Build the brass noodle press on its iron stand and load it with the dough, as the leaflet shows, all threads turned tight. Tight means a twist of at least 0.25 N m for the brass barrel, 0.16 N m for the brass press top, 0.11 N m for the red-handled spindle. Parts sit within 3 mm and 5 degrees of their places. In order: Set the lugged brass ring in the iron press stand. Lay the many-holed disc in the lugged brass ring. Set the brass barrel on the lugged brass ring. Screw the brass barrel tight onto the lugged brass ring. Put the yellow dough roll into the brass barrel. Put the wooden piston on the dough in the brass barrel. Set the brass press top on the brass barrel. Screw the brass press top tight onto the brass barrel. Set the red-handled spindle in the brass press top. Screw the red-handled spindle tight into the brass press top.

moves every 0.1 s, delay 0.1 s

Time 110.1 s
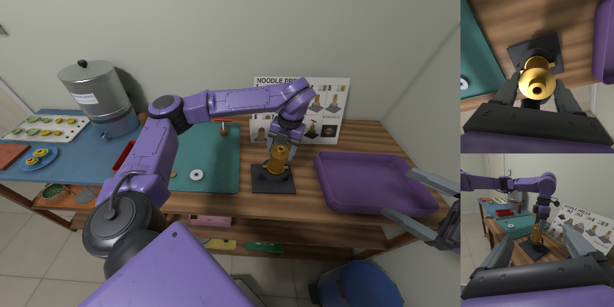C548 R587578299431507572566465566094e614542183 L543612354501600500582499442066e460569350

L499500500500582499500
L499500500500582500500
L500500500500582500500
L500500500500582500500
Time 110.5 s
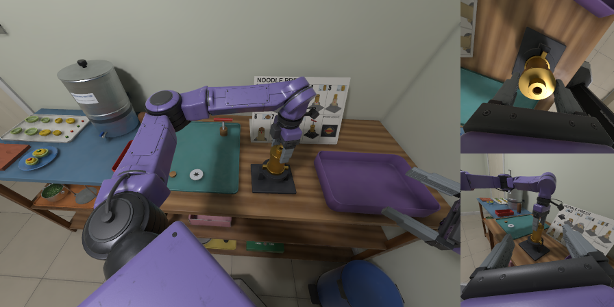C548 R587578299431507572566465566094e614542182 L543612354501600500509500400066e459565350

L499500500500582500500
L499500500500582500500
L499500501500581500500e501493499
L500500501500581500500
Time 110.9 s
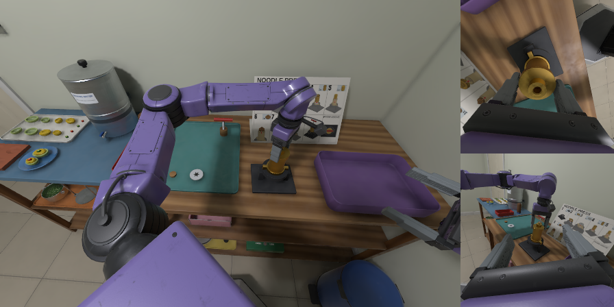C548 R587578299431507572566465566094e614542182 L544612354501600499429500429066e459561349

L500500500501582500500
L500500500501578500500
L500500500500558499500
L500500500500534500500
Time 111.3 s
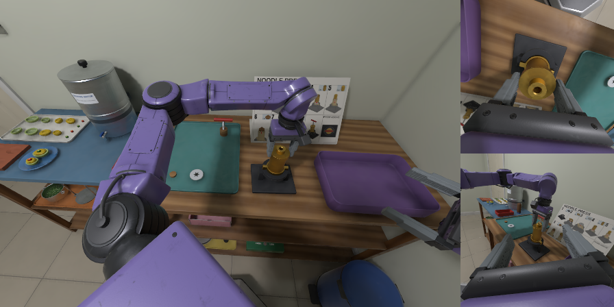C548 R587578299431507572566465566094e614542182 L544612354500600499400500507066e460559349

L500500500500515500500
hold
hold
hold
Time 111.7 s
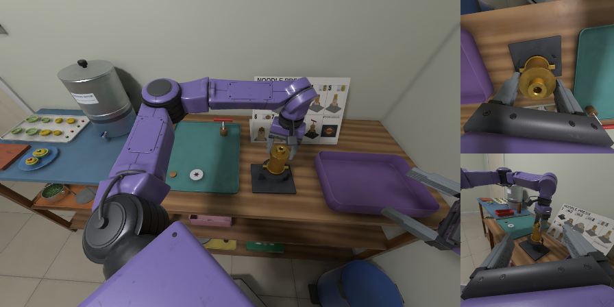C548 R587578299431507572566465566094e615542182 L544612354500600499407500536066e460558349

L499500501500476500510
L499500501500452500500
L499500500500432500500e498510502
L499500500500423500500
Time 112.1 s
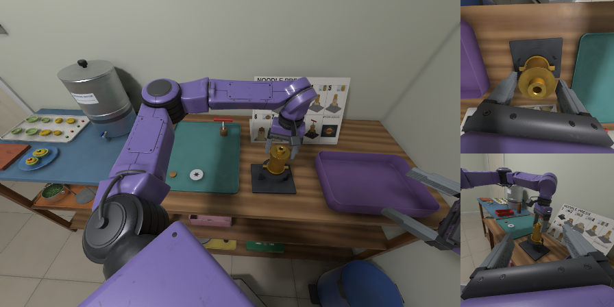C548 R587578299431507572566465566094e615542182 L544612355500600499402500519076e460558349

L499500499500420500500
L500500500500419500500
L500500500500418500500
L500500500500418500500
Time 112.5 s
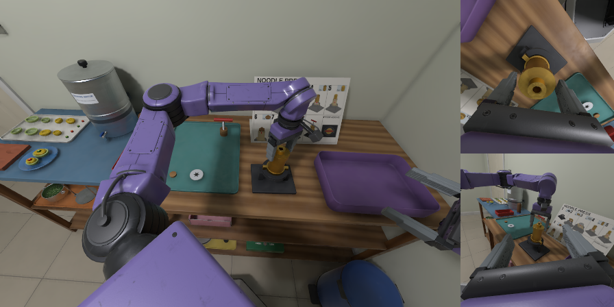C548 R587578299431507572566465566094e615542182 L543612354500600499419500441076e460561349

L500500500500418500500e500514502
L499500499500418500500
L499500499500418500500
L500500499500418500500
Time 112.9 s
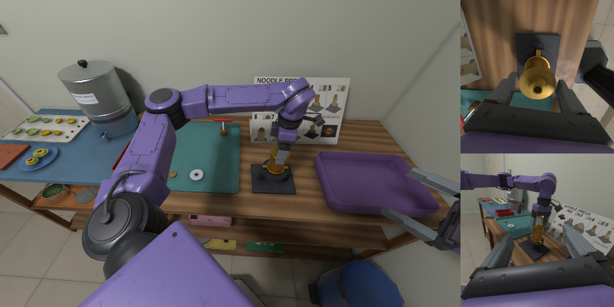C548 R587578299431507572566465566094e615542183 L543612355501600499483500402076e460565350

L500500499500419500500
L501500499500419500500
L500500500500419500500
Re499500500 L500500500500418500500e503513501
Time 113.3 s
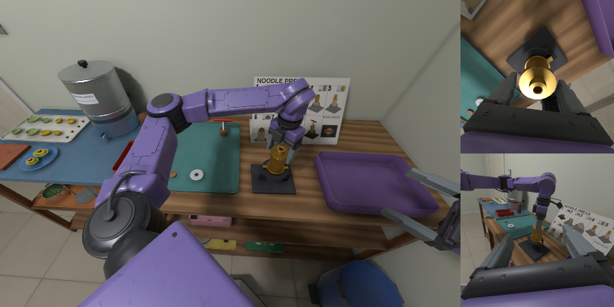C548 R587578299431507572566465566094e615542183 L543613354501600500572499430076e460568350

L500500500500418500500
L501500500500418500500
L501500500499418500500
L501500500499418500500
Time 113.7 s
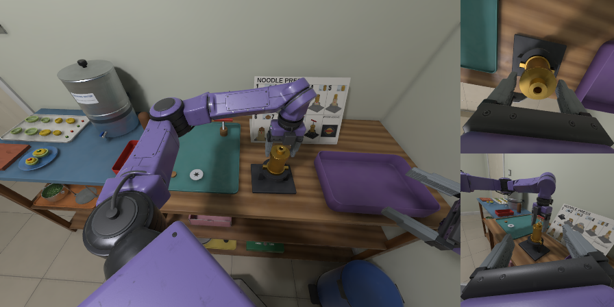C548 R587578299431507572566465566094e614542182 L544612354501600501600499510076e461571350

L500500500499418500500
L500500500500422500492e505517499
Re501502499 L500500500500442500500
L500500500500469500492
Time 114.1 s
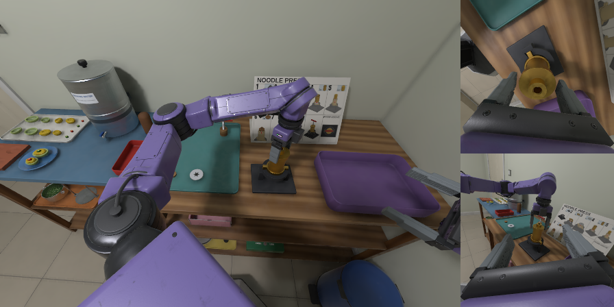C548 R587578299431507572566465566094e614542183 L544612354500600500557500582071e462576350

L500500500500508500492
L500500500500542500500
L499500500500565500500
L499500500500576500492
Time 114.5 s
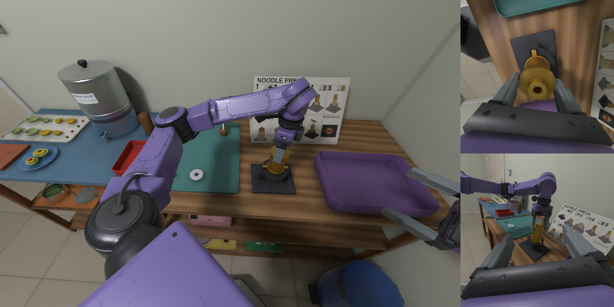C548 R587578299431507572566465566094e615542182 L544612354501600500547499588066e462577350

L499500500501580500500
L499500500501581500500
L499500500501581500500
L499500500501582500500
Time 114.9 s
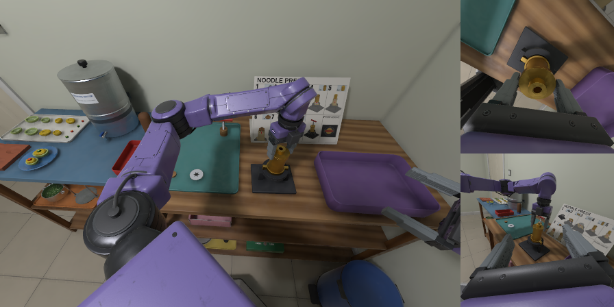C548 R587578299431507572566465566094e615542182 L544612354501600500597499525066e461572350

L499500500501582500500
L499500500500582499500e496489499
L499500500500582500500
L499500500500582500500
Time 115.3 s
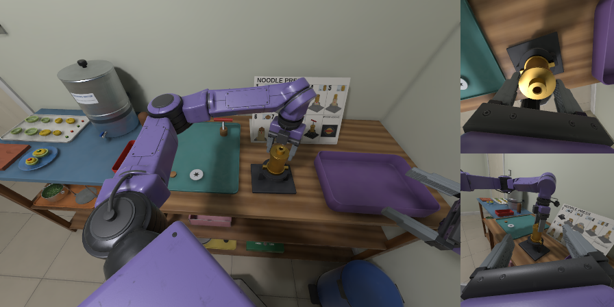C548 R587578299431507572566465566094e615542182 L543612354501600500582499443066e460568350

L499500500500582499500
L499500500500582499500e498491499
L500500500500582499500
L500500500500582500500
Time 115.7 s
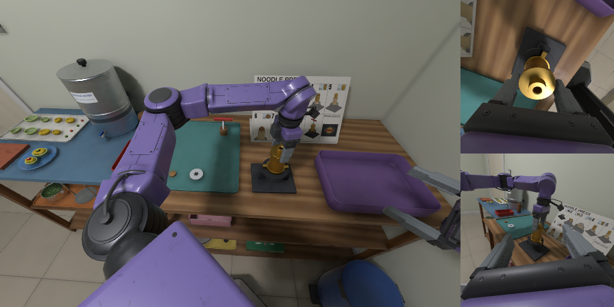C548 R587577299431507572566465566094e614542182 L543611354501600499509499400066e459563350

L500500500501582500500
L500500500501581500500e501492499
L500500500501582500500
L500500500501582499500
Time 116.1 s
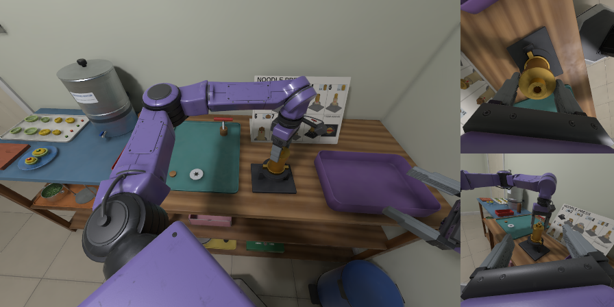C548 R587577299431507572566465566094e614542182 L544612354500600499430499429066e460561349

L500500500500582499500
L500500500500578499500
L500500500500559499500
L500500500500537500500
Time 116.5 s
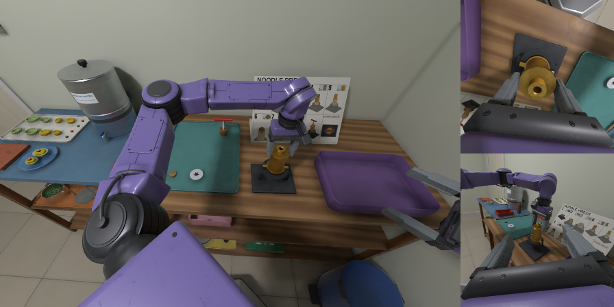C548 R587578299431507572566465566094e614542182 L544612355500600499400500505067e460558349

hold
hold
hold
hold
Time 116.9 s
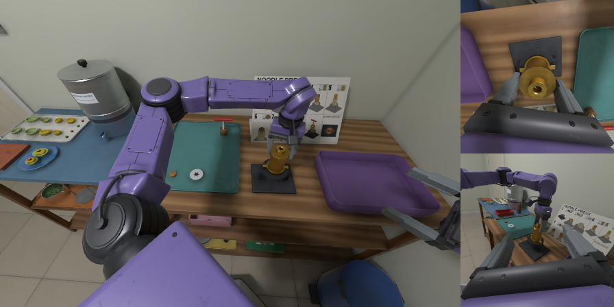C548 R587578299431507572566465566094e614542182 L544612355500600499406500534066e460557349

L499500499500502500516
hold
hold
hold
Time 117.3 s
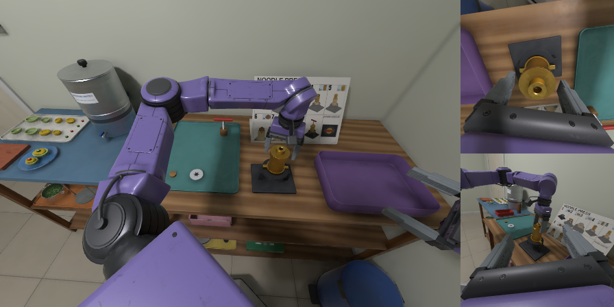C548 R587578299431507572566465566094e615542182 L544612354500600499406500535082e460557348

hold
hold
L500489500
L500476501e499492498
L497459505502497498500e495487497
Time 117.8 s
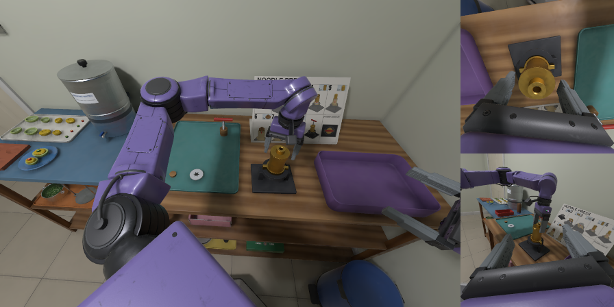C548 R587578299431507572566465566094e615542182 L543611354500600499407500536082e460557348

L493449512504492495500
L483460529509480488500
L473477546513468481500
L464494559516459476500
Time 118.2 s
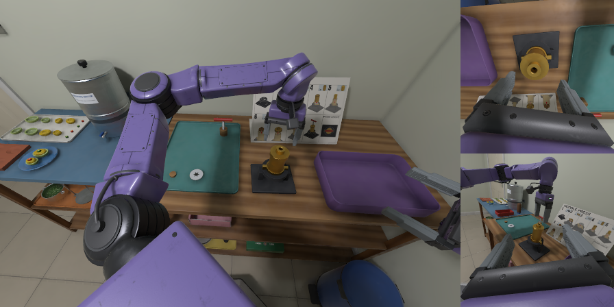C548 R587578299431507572566465566094e614542183 L541598359506600505403505525082e456553348

L459502566518455474492
L456505568517453475500
L453507569514451478492
L450509569507448482500
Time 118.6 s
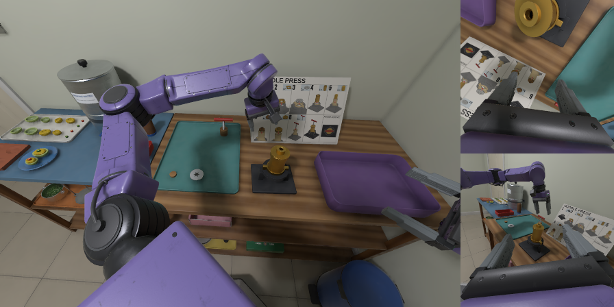C548 R587578299431507572566465566094e615542182 L529598379524592530406530482066e437560345

L447513569498447487492
L446516567488447493500e500507501
L446519563479449497492
L448520558473451500500
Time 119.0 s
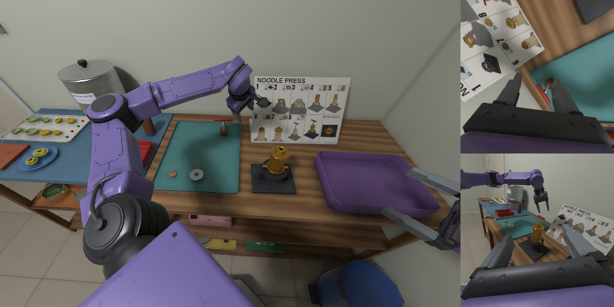C548 R587578299431507572566465566094e615542182 L513602400516591539434540436050e429565343

L451520554470453501492
L456522548470456501500
L462523542473461501496
L473526529480472500500
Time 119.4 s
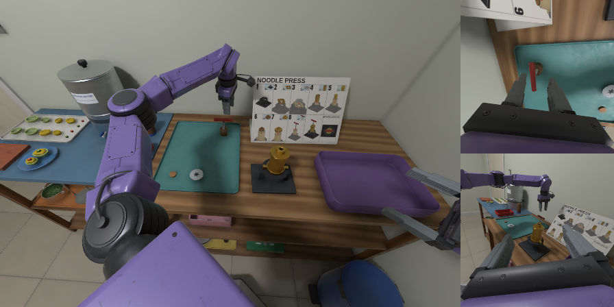C548 R587578299431507572566465566094e615542182 L497609417502599514475514404038e439563347

L485527516488483500500
L494522506
hold
hold
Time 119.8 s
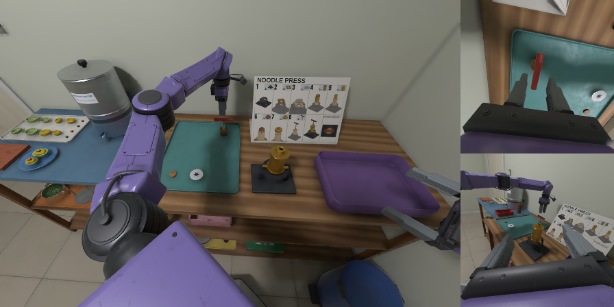C548 R587578299431507572566465566094e615542182 L492616423500600500494500400038e451565349

hold
hold
hold
L500507500
L501515501
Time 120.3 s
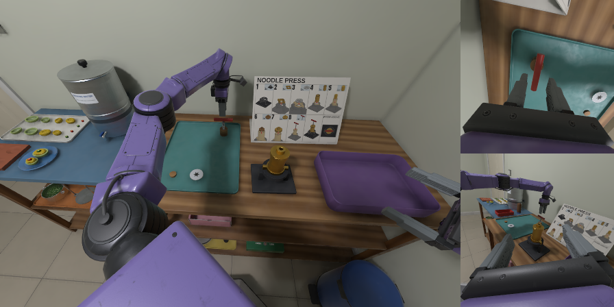C548 R587578299431507572566465566094e615542182 L492617423500600500495500400038e451566349

L501524501500501500500
L501528501
L501527500
L500522500
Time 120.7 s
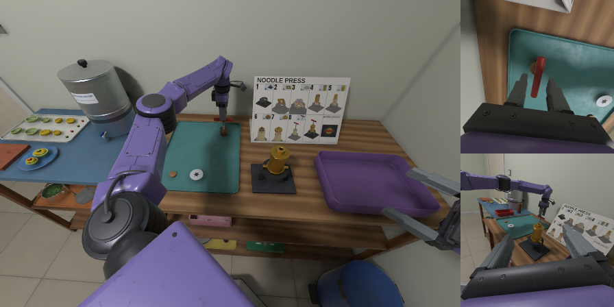C548 R587578299431507572566465566094e615542182 L492624423500600500494500400038e452568350

L500514500
hold
L500503500
hold
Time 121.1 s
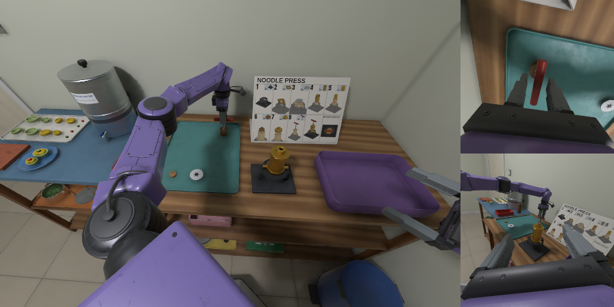C548 R587578299431507572566465566094e615542182 L492629423500600500494500400038e452570350

hold
L500500500501500500493
hold
hold
L500499500500500500493
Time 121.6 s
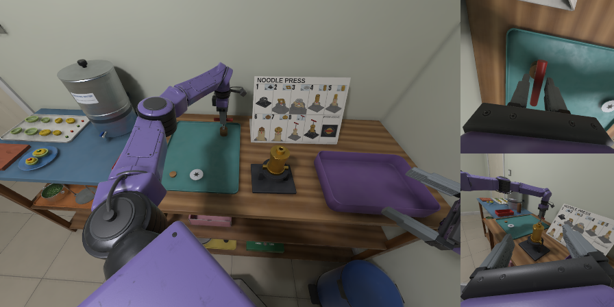C548 R587578299431507572566465566094e615542182 L492629423500600500494500400031e451570350

hold
L500500499500500500493
hold
L499500500500500500493
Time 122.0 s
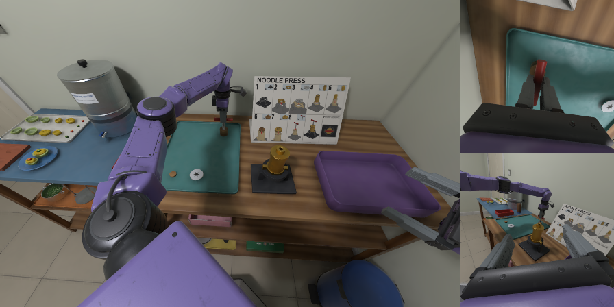C548 R587578299431507572566465566094e615542182 L492629423500600500494500400017e451570350

hold
hold
hold
L500500500500500500494
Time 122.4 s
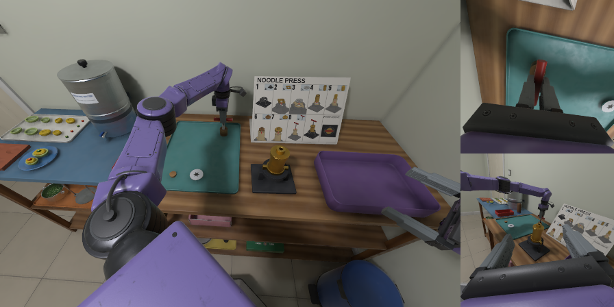C548 R587578299431507572566465566094e615542182 L492629423500600500494500400015e451570350

L500500500500500500504
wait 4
L500488500
L500475499
L501454498500499500500
L503440495500495500500
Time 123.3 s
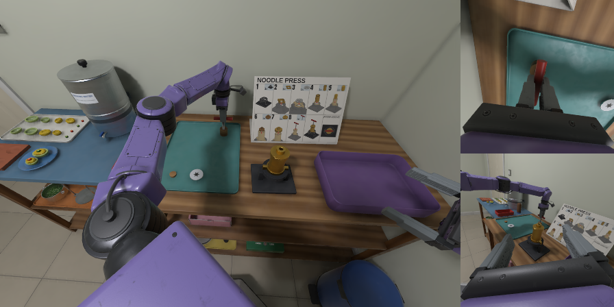C548 R587578299431507572566465566094e615542182 L492627423500600500494500400015e451569349

L511438485500481500500
L520446473500465500500e491482497
L527458463499452500500e486489496
L530466458499445500500e487494497
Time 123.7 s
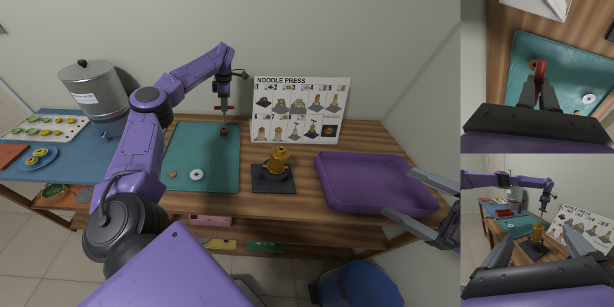C548 R587578299431507572566465566094e615542182 L495609420500600501509501400015e450562349

L532470455499442500500
L533473454500441500500
L534473453500441500500
L534474454500440500500
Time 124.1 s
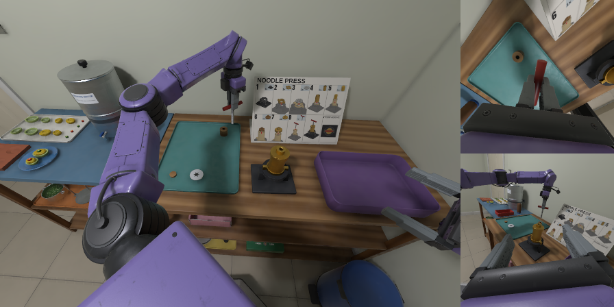C548 R587578299431507572566465566094e615542182 L504600407500600500563500423015e446561348

L534474454499440500500
L533476454499440500500
L534477454499440500500
L533478454500440500500
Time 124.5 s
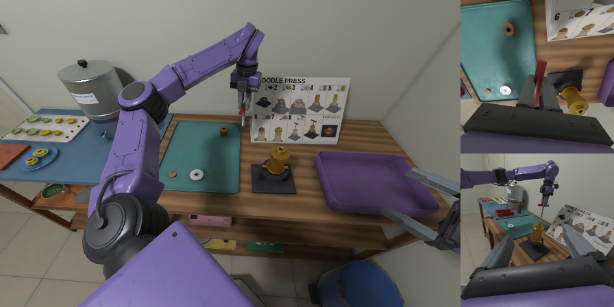C548 R587578299431507572566465566094e615542182 L515592393500600500597500475015e447559348

L533479454500440500500
L533479454500440500500e520501502
L533479454500440500500
L534480454500440500500
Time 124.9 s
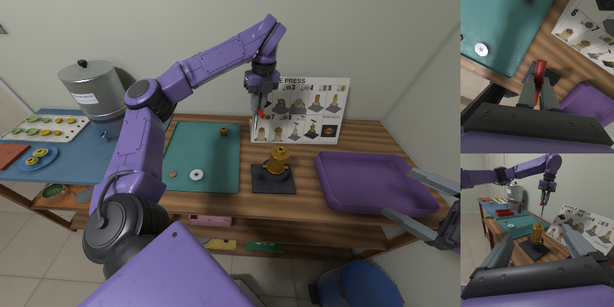C548 R587578299431507572566465566094e615542182 L525585379500600501593500538015e452558348

L534480454499440500500e527494499
L534481454500441499500e526488497
L531486456500443499500e523486496
L528493460500449500500
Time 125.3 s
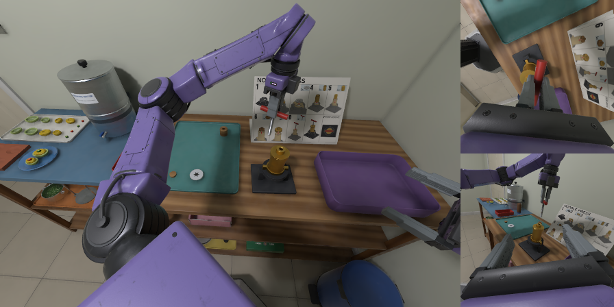C548 R587578299431507572566465566094e615542182 L536579365500600500552500585015e460557348

L520506472499463500500
L512516484499478500500
L505517493
hold
